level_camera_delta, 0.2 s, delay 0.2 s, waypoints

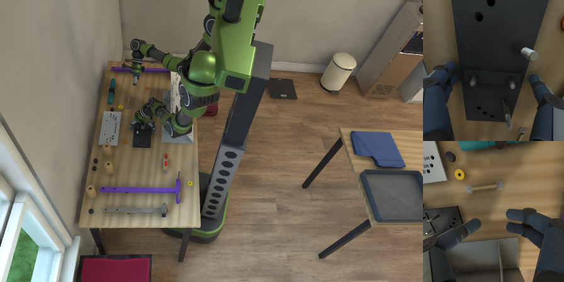R -251 1494 1456, -10 100 0, -2 0 100, 37, tips 0 -27 130, 12 26 131, -12 26 131. L -180 1629 1203, 0 100 0, -100 0 -5, 122, tips 0 70 146, 12 -69 147, -12 -69 147. Base. Camera 2446, 12 81 58, 99 -15 0

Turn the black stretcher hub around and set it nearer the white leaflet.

R499500500500500500499t500500500i500500500m500500500 L500502501500499499489t500494500i500506500m500506500 B500500500
